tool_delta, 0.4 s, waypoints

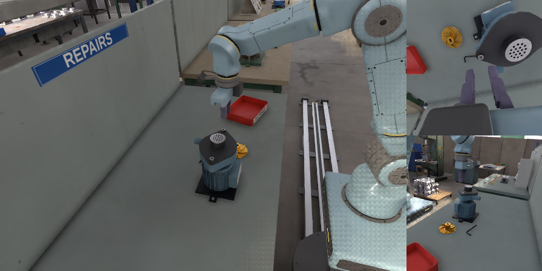R 51 406 657, 0 100 0, -41 0 -91, 22. Camera 648, -3 61 79, 100 6 0

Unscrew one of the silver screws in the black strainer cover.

R492504559500500500500
